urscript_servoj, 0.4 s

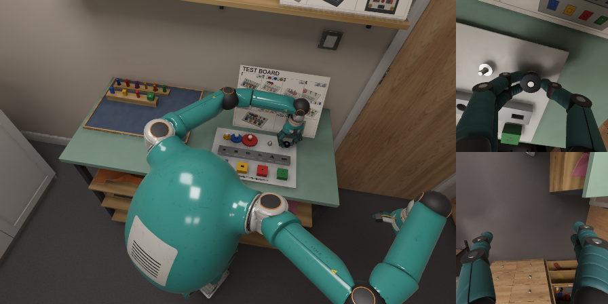R joints 104 141 -69 109 115 -99 -30, 272 -555 1013, 0 0 -100, 89 46 0, 126, tips 0 -75 146, 12 74 147, -12 74 147. L joints 119 19 -76 59 -89 90 14, 558 -91 843, -1 0 -100, 63 -78 0, 26, tips 0 22 145, 12 -21 146, -12 -22 146. Torso joints 370. Base. Camera -279 -306 1824, 50 33 -80, 60 -80 5
servoj([1.8225, 2.4554, -1.2045, 1.8965, 2.0157, -1.7277, -0.5230]) # right
rq_move(0) # right
set_thumb([0.000, -0.075, 0.146]) # right
set_index([0.012, 0.074, 0.147]) # right
set_middle([-0.012, 0.074, 0.147]) # right
servoj([2.0822, 0.3304, -1.3185, 1.0210, -1.5460, 1.5686, 0.2450]) # left
rq_move(202) # left
set_thumb([0.000, 0.022, 0.145]) # left
set_index([0.012, -0.021, 0.146]) # left
set_middle([-0.012, -0.022, 0.146]) # left
set_torso([0.370])
set_base([0.000, 0.000, 0.0000])

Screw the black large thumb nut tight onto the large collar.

servoj([1.8228, 2.4564, -1.2038, 1.8980, 2.0160, -1.7280, -0.5222]) # right
servoj([2.0786, 0.3370, -1.3140, 1.0348, -1.5504, 1.5698, -0.6139]) # left
rq_move(233) # left
set_thumb([0.000, -0.003, 0.133]) # left
set_index([0.012, -0.001, 0.139]) # left
set_middle([-0.012, -0.002, 0.138]) # left
set_base([0.000, 0.000, 0.0001])
